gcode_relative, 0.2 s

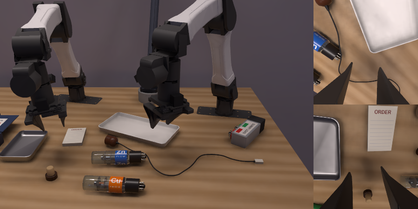R 423 -181 884, -1 10 -99, -50 86 10, 54. L 362 123 895, 4 0 -100, -69 73 -3, 48. Camera 1096 295 1299, -88 -22 -42, -23 97 -1

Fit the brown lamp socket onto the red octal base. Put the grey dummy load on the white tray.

T1 G91 G1 X-4.3 Y21.6 Z-0.6 A0.2 B-0.7 C4.3 S54.2
T2 G91 G1 X-18.1 Y50.4 Z5.3 A0.7 B0.9 C-8.7 S47.4
